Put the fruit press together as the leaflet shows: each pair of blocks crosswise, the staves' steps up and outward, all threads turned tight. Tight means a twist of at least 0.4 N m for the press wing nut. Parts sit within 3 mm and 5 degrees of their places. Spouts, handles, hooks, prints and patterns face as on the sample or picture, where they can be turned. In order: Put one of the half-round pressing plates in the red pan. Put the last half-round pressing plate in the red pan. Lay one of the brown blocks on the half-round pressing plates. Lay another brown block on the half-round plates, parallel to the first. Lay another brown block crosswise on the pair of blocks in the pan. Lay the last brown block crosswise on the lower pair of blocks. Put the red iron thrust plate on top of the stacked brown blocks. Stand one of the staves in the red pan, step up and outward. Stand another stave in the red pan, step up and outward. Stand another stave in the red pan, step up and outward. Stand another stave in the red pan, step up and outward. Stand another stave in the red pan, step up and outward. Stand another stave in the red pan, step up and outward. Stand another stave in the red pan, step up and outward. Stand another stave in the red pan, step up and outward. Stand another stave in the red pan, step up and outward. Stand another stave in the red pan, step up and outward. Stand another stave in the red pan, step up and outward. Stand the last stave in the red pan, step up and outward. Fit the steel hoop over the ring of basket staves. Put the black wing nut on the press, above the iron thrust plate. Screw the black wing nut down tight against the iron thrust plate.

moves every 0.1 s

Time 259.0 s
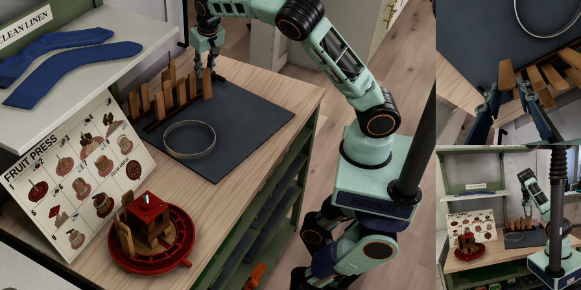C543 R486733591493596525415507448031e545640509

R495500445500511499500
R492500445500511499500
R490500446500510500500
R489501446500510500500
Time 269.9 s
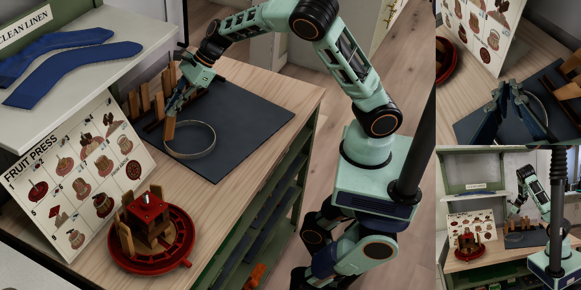C543 R460735541444580478452490587007e551635500

R490497448499504500500
R489495448499504499500
R489495449499504498500
R488495448499504498500e509499474
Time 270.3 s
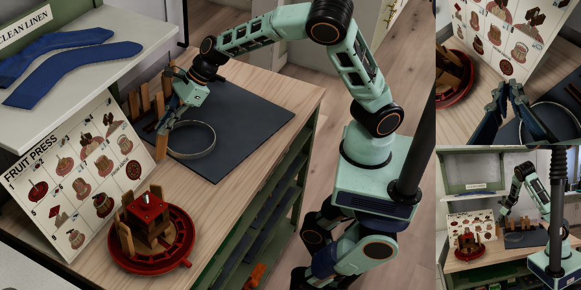C543 R455733518444580481458492590007e557632490

R488496448499504498500
R487498448499504497500
R487499448499504496500
R488499448499503495500
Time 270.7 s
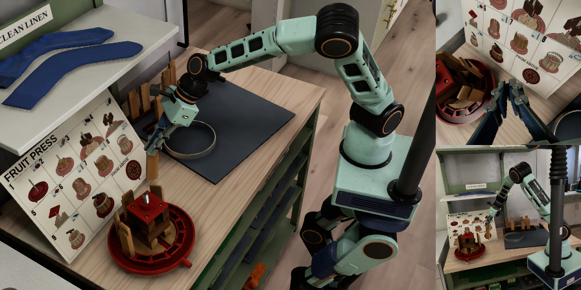C543 R448732495446583483463495593007e559634478

R489501448499503495500e497516467
R489502450499503495500
R491503458500503496500
R494503469500502497500
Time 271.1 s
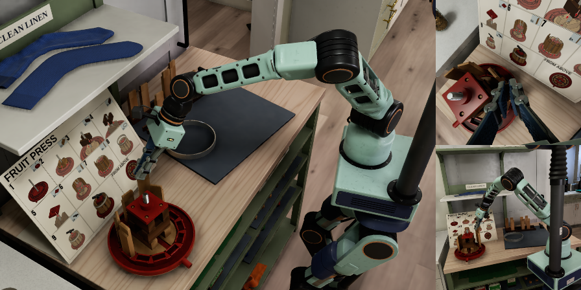C543 R443733474452587485467498594007e557642465

R497501484499501498500
R499500495
hold
hold
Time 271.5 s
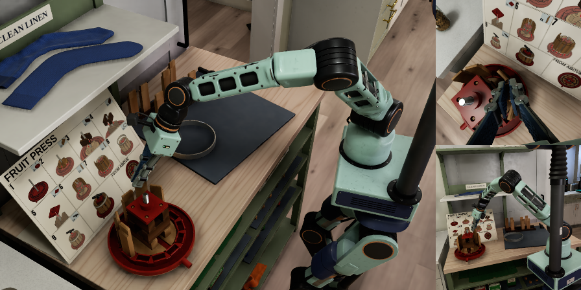C543 R442733469454587485468499595007e556643463

hold
R499502500
R499504500
R499506500500499500500
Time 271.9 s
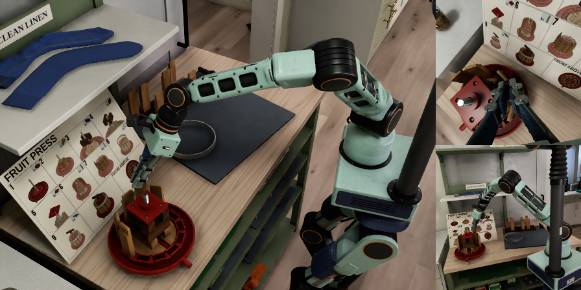C543 R442734469453587485468499595007e556644463

R500506500
R500506501
R500505501
R500505500
